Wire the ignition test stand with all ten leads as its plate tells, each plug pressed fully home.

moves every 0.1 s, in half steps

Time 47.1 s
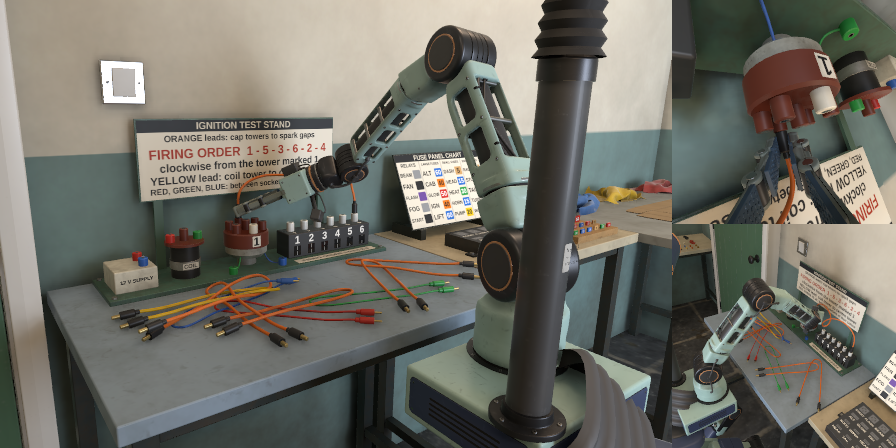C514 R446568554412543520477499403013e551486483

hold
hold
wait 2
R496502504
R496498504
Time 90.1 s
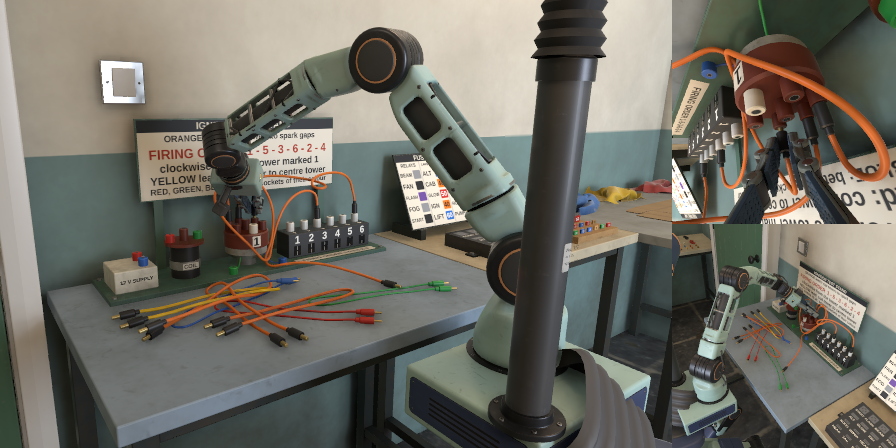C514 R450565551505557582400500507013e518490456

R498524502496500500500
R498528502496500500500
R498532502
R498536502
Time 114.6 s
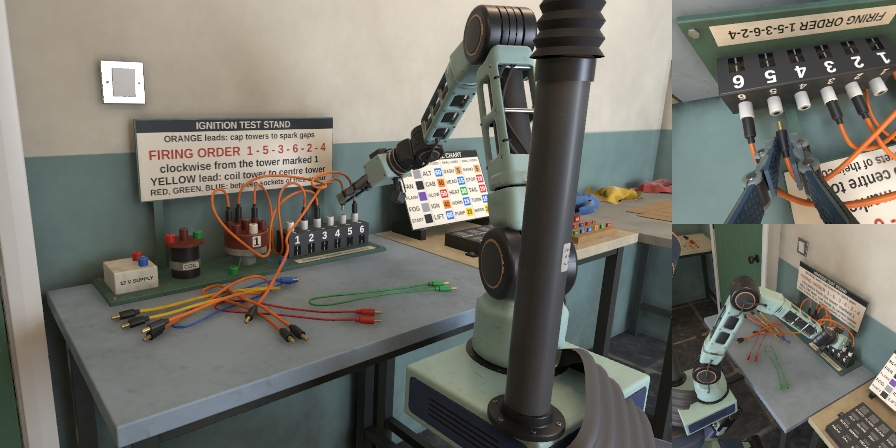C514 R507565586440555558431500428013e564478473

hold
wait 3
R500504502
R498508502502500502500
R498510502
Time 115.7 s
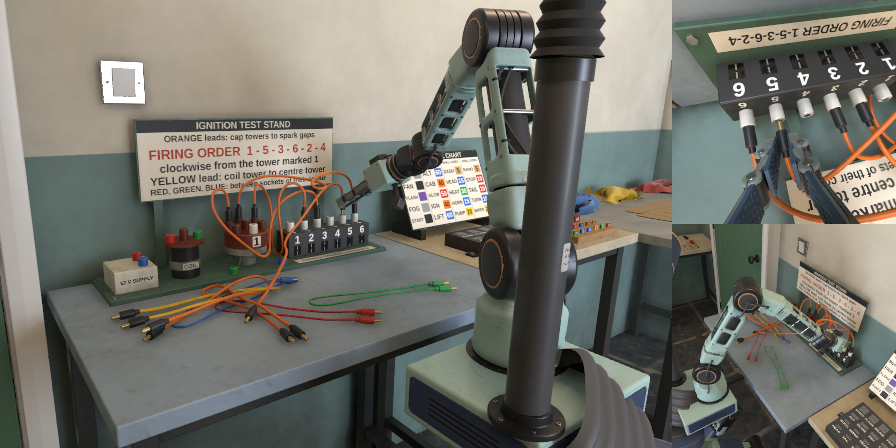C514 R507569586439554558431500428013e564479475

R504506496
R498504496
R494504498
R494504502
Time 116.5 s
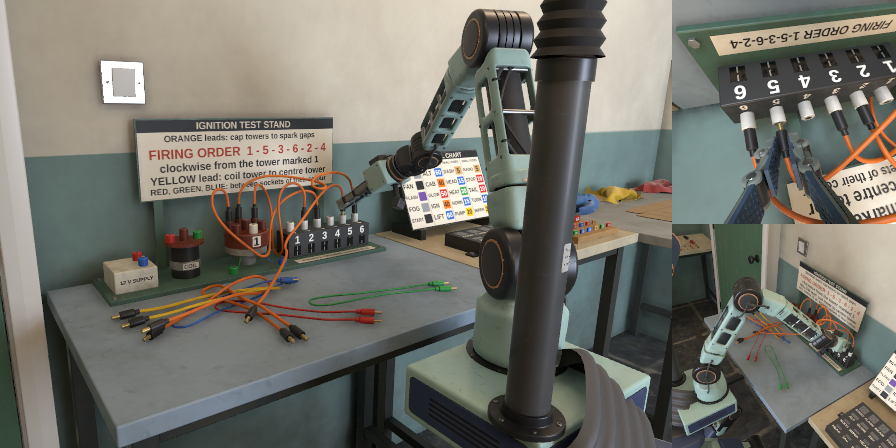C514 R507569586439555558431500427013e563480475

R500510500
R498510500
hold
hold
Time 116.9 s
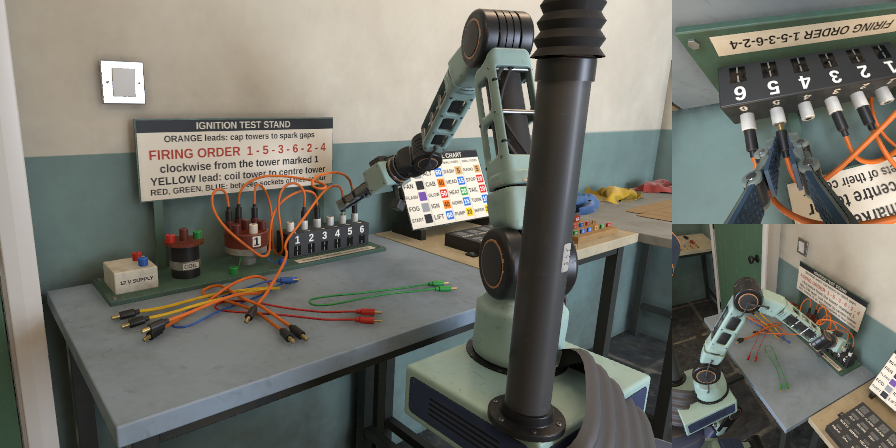C514 R507570586440554558431501428013e563480475

R500512502498500498500
R498516502496500498500
R498520502
R498520502496500498500
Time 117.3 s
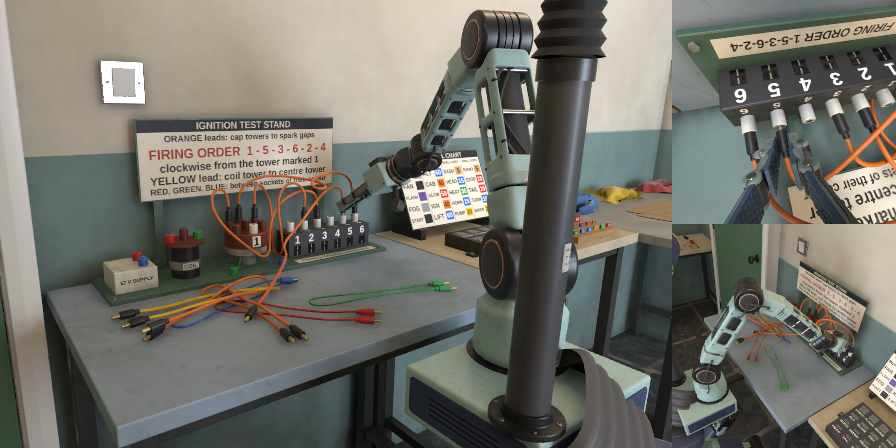C514 R507570586440555558431500428013e563480476

R498524502
R498528502
R498532502
R498536502
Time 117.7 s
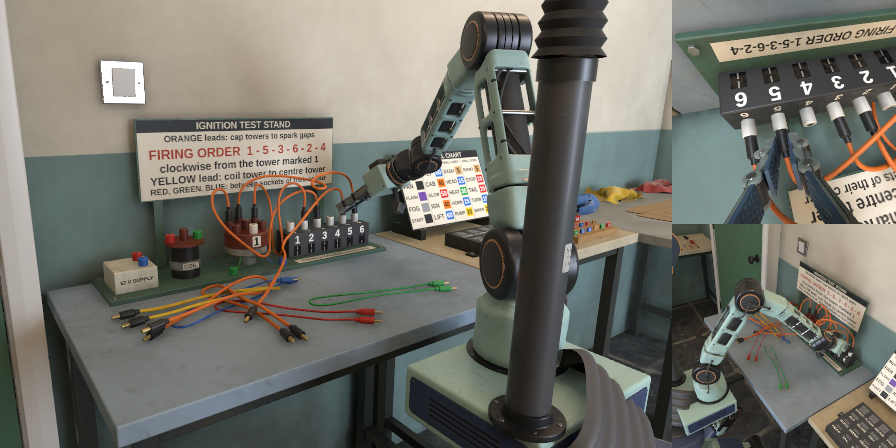C514 R507572586439555558431500428013e563480477

R498534502
R498536502
R498542502
R498546502494502496500
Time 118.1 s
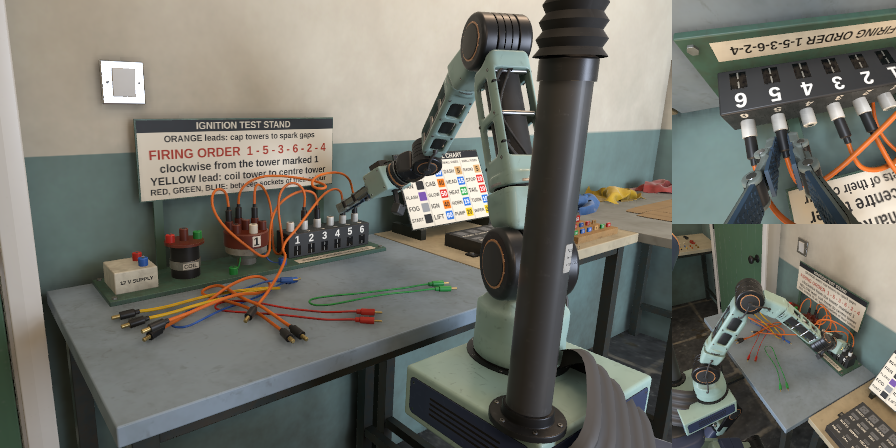C514 R507572586439554558431501427013e563481478

R498552502
R500556502
R498506506498500500500
hold
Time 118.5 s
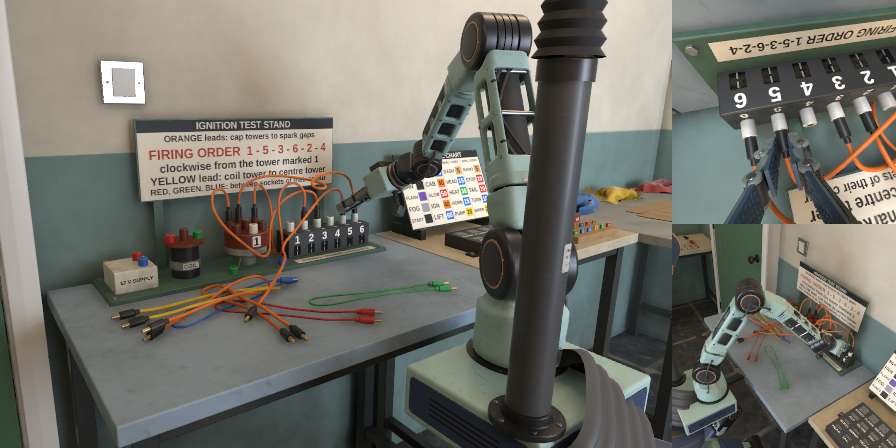C514 R507572586439553559431500428013e563480477

hold
hold
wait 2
R498502504
R498498504
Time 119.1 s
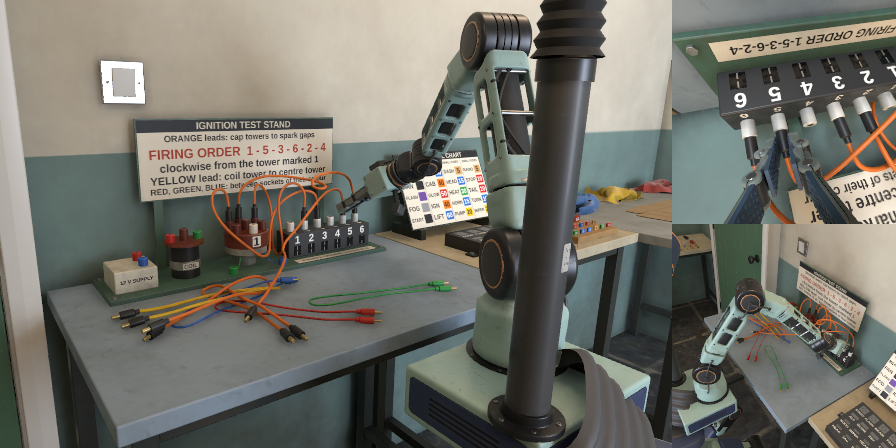C514 R507572586439554558431500428013e563480477

hold
R498496504
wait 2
R500500500500500500500
hold
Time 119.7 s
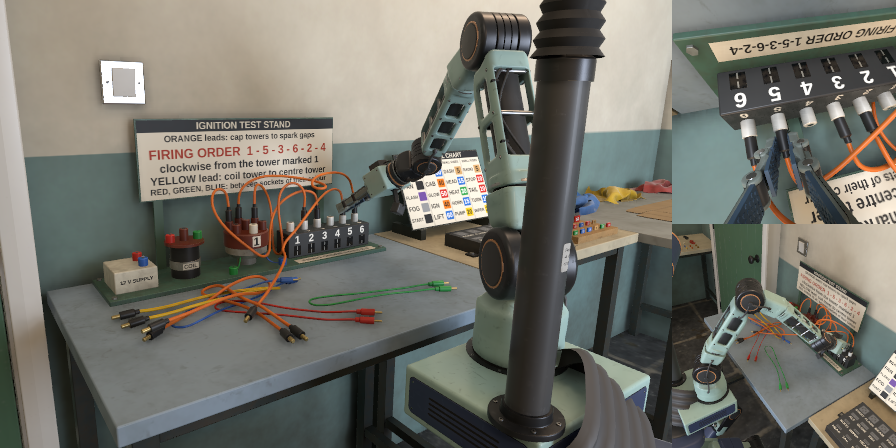C514 R507572586439554558431500428013e563480477

hold
hold
R500500500500500500510
R500500500500500500507
hold
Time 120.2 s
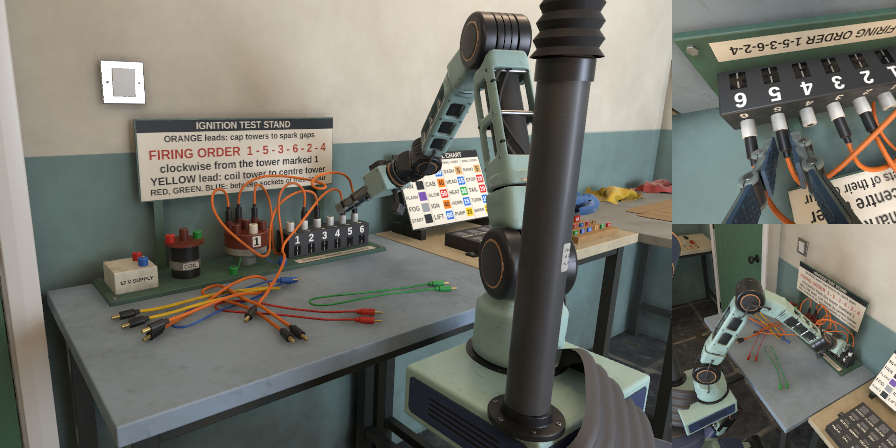C514 R507572586439554558431500428021e563480477

hold
R504496496
R513482487
R520470470498500498503
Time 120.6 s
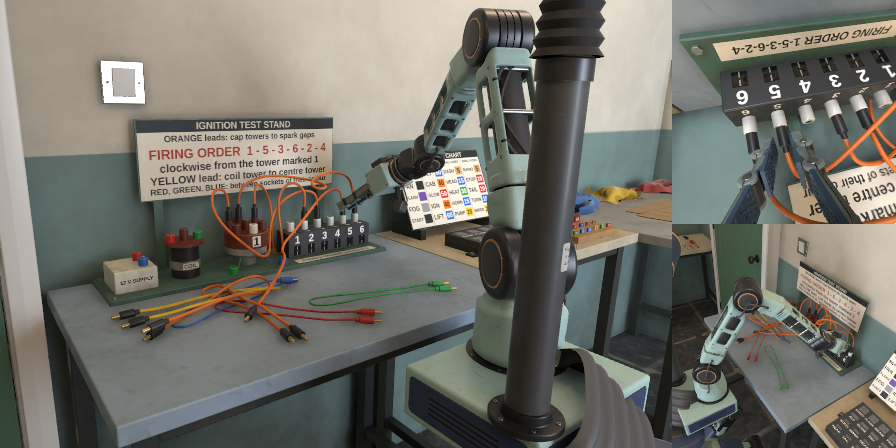C514 R509569584439554558431500428021e564479475

R518470445493500491500
R506478424487500485500
R487494413480500478500
R471508409476500474500
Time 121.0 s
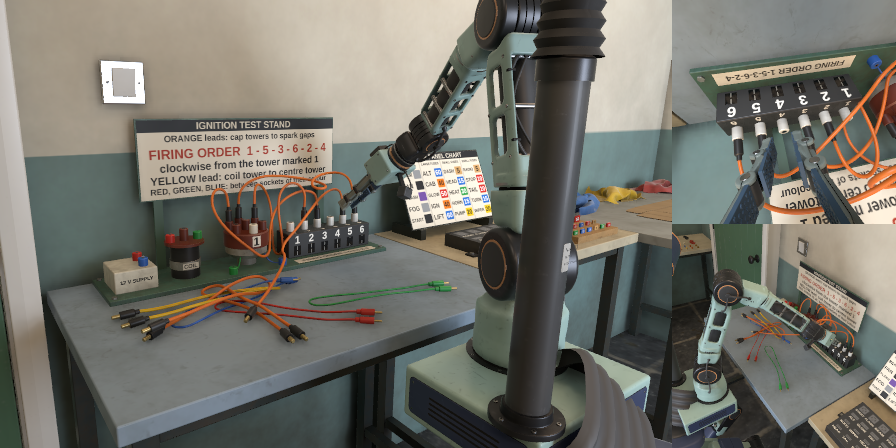C514 R509565568447567552431501428024e564474460

R467512409474500472500
R469512407474500472500
R468512403472500472500
R464512395470500468500
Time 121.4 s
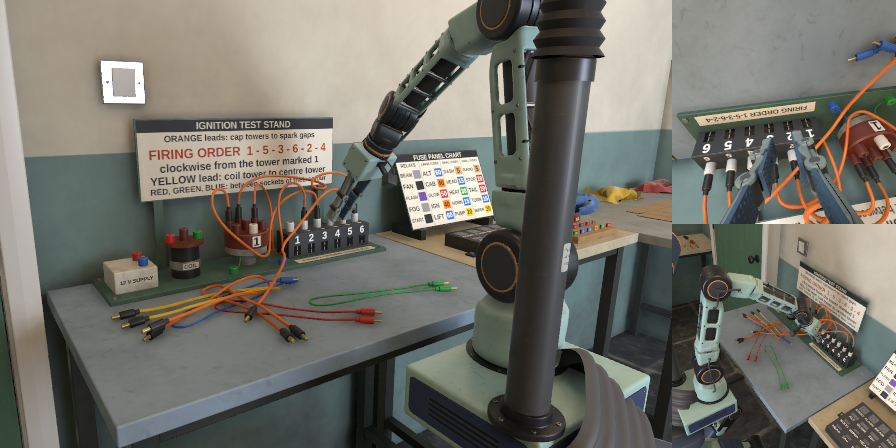C514 R501567547461584537431501427024e563472450

R463514389469500465500
R461514387469500465500
R461514387469500465500
R457516382467500465500
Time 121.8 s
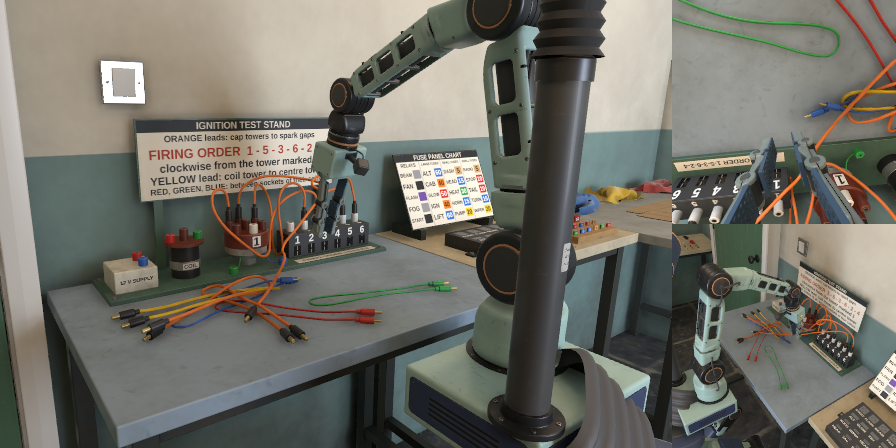C514 R492570523484597517432502427024e559472448

R459518384467500465500
R457520384469498465500
R457520384468498467500
R457522384466500467500
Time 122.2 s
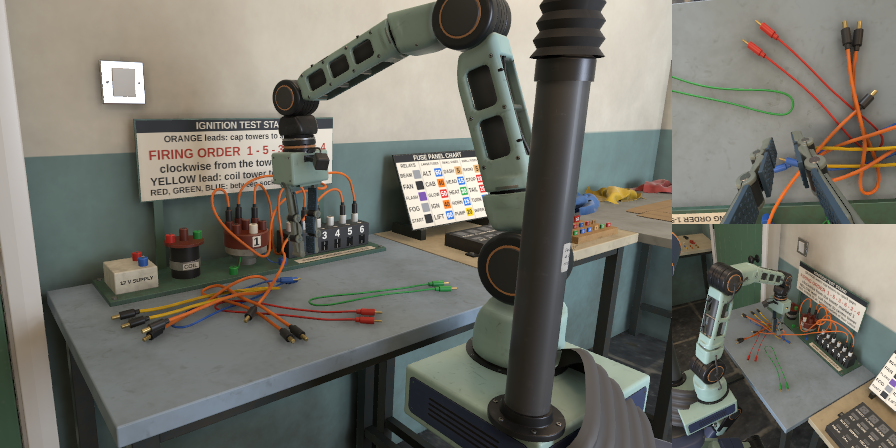C514 R484574498509599494432502427024e548475454

R459522386466500467500e418534528
R459524386468498467500
R460520393470500470500
R465518405474500474500
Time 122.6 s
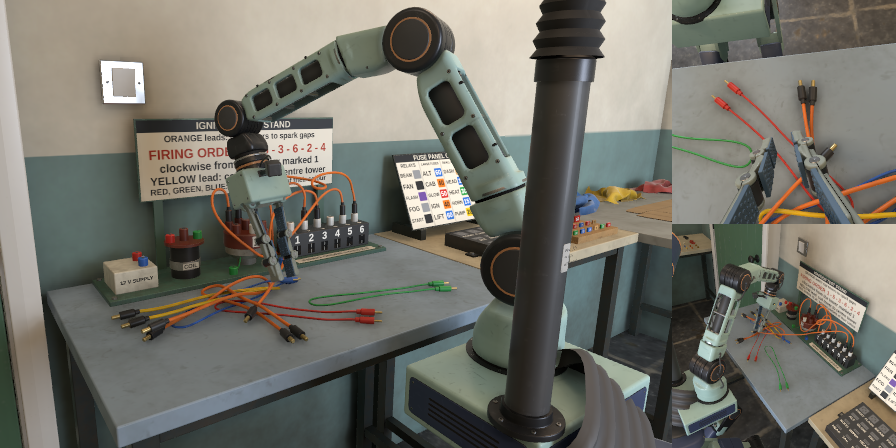C514 R475579475532591473433502426024e530483460

R472514424477500480500
R482510446485500487500
R488506469491500491500
R495502486494500496500
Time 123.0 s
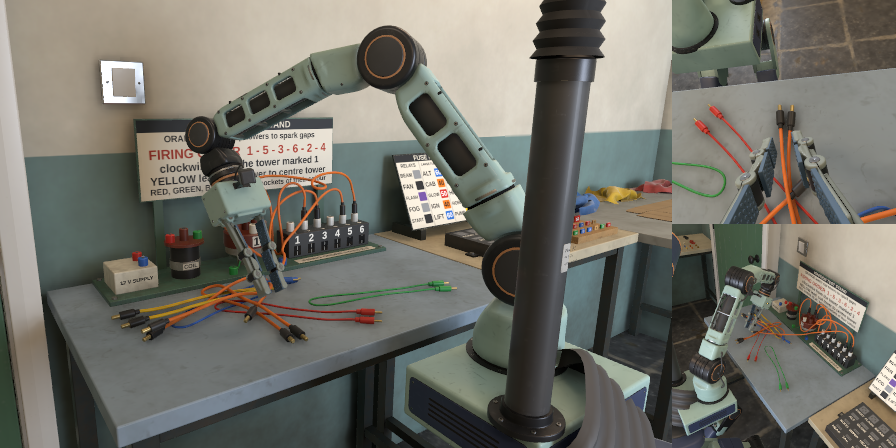C514 R471581464541584465433501426024e521489462

R498502496
hold
hold
R517508491502504502512
R534516479504508504500
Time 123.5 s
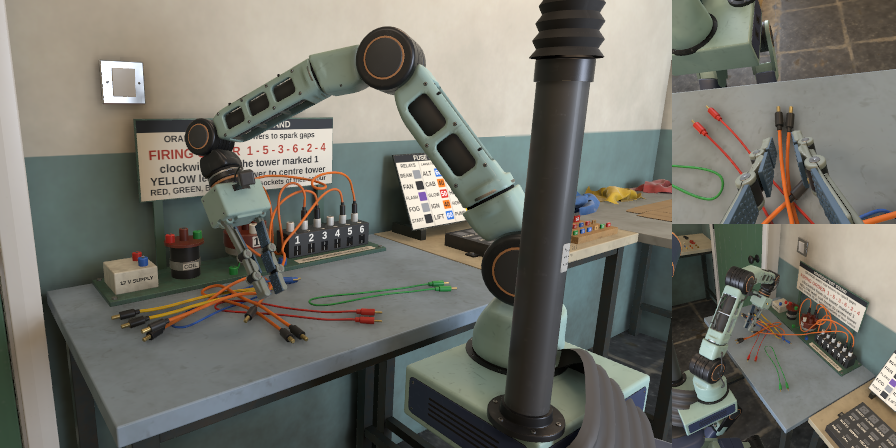C514 R472582463540584464432501426026e521489462

R547522470506512506500
R553526468507514509500
R557526466507514509500
R553526466506512506500
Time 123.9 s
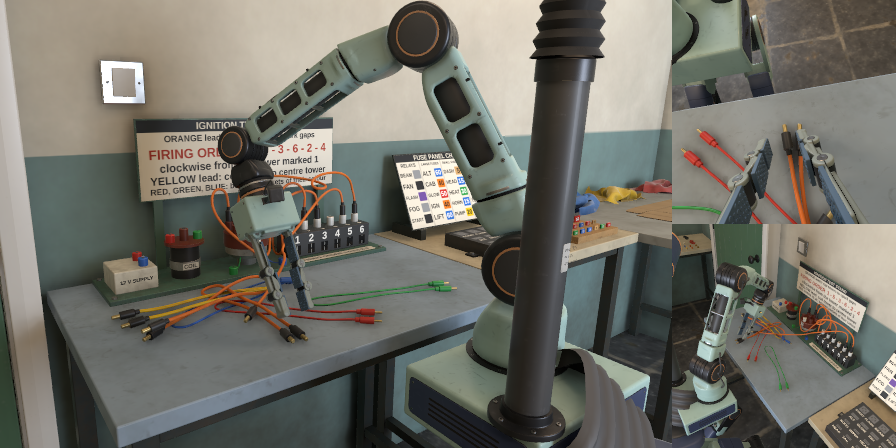C514 R483587456532588465425500433036e533481456

R538530475504508504500
R523532486504506502500
R509530491
R499524492
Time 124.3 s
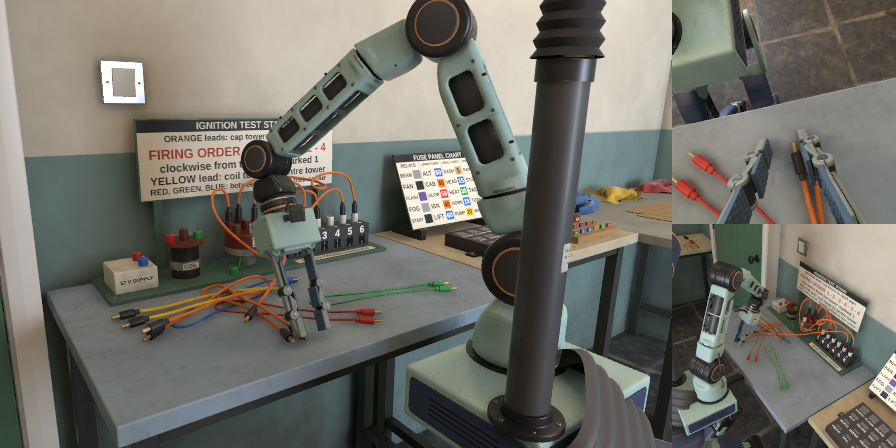C514 R489594452528590466422500437036e537478453

R487514489
R481502486
R483488489500500502500
R490472497500500502488
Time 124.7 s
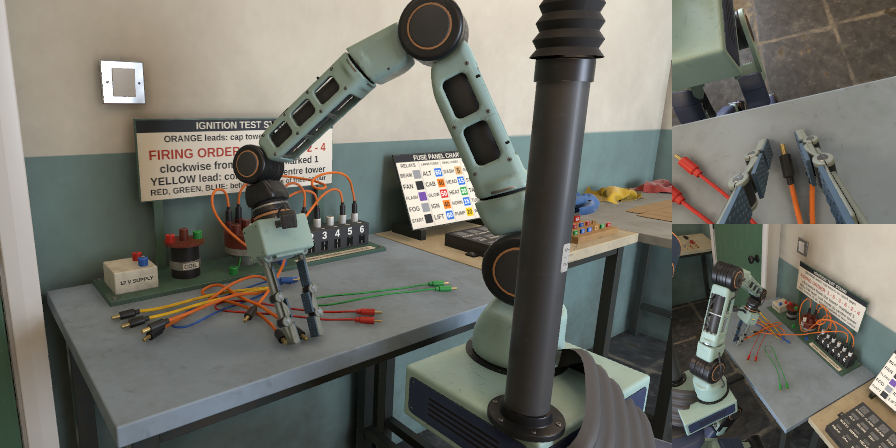C514 R486594450528590466422500437035e535479453

R486462519
R475464540
R468468554498500500500
R468470552
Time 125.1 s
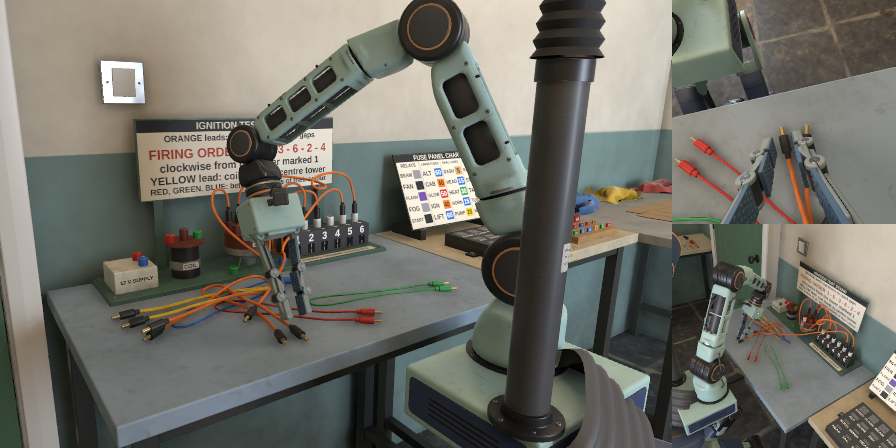C514 R482586457527590465422499437024e534480455

R475476542
R482484531
R491492515
R498498504
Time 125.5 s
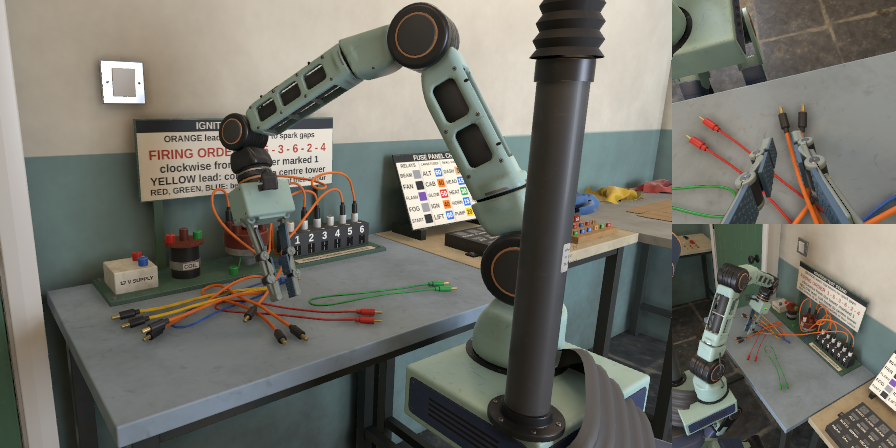C514 R477583464528590465422499437024e532482458

hold
hold
R507510489500500500495
R514520475
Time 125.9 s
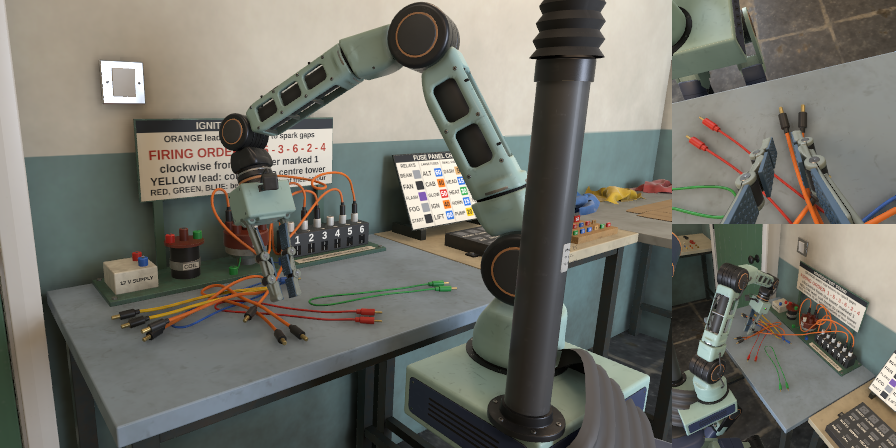C514 R478583463528590465422499437021e532482458

R519528467502498500500
R521532468
R514534477
R507534489
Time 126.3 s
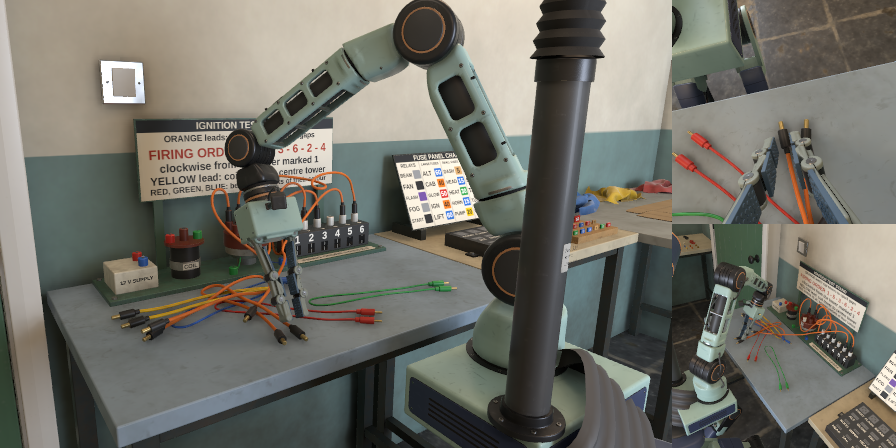C514 R482590457528590466423500436018e533481456

R504530496
R504524498
R500516498
R498510498500500498490
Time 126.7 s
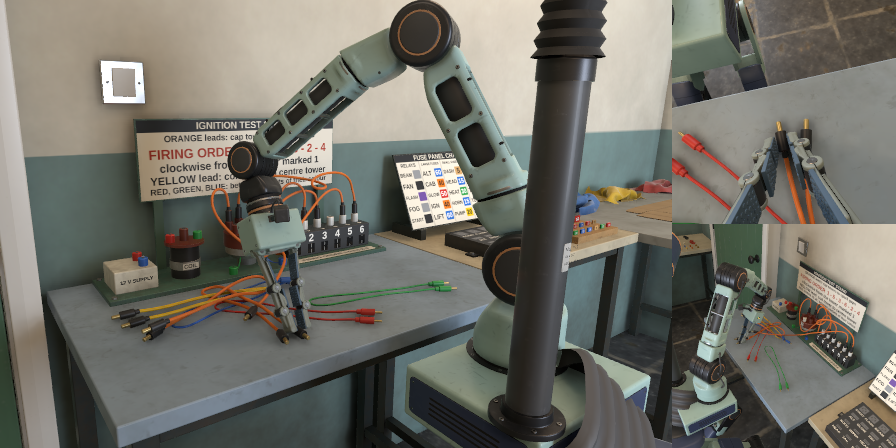C514 R483594457528590466423500436018e532481456

R498506496500500498490
R500500498500500500485
R500500500
hold
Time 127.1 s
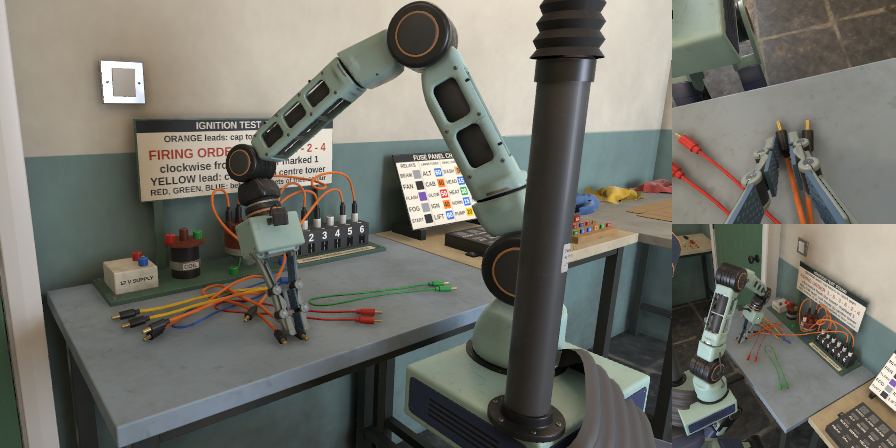C514 R482595456528590466423500436014e531482456

hold
hold
R500500500
hold
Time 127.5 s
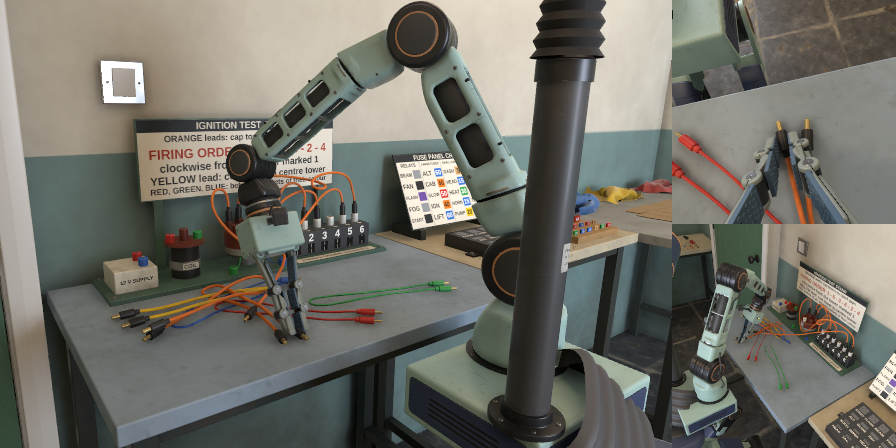C514 R482595456528590466423500436013e531482456

hold
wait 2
R500478502
R499456508502500504500
R496440528509496517500
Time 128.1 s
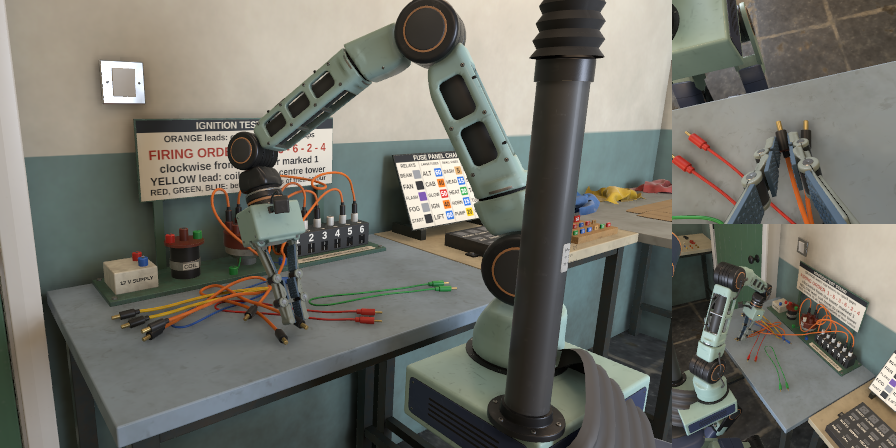C514 R482589458526591468423499436013e534480455

R494436554514492529500
R492432578521490540500
R488432595526488548500
R486438601528486550500
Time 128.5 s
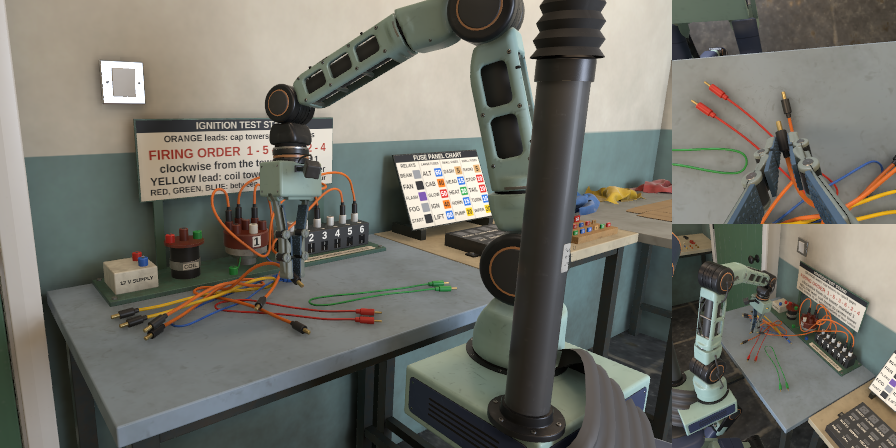C514 R480574475497599484431487429013e551473448

R486442605530486549500
R485448609532488547500
R485452613534488547500
R485456613533488545500
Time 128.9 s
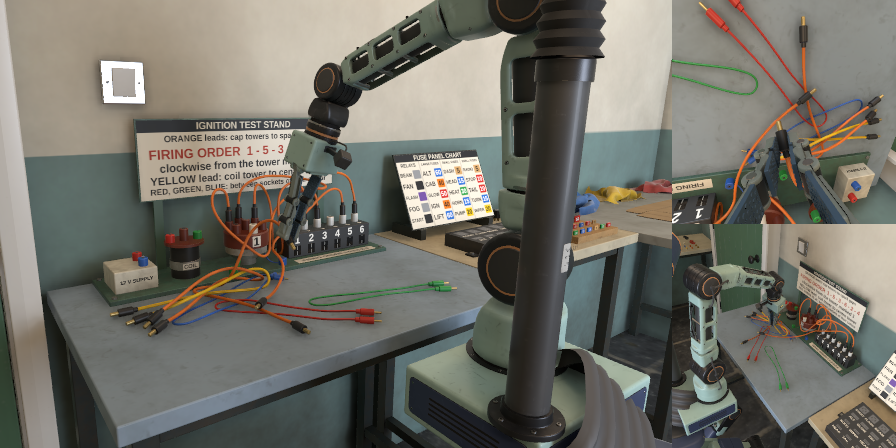C514 R477563499464593505444483419013e564471440

R485456613535488545500
R483458613537488545500
R483458613537490543500
R484460607535492541500
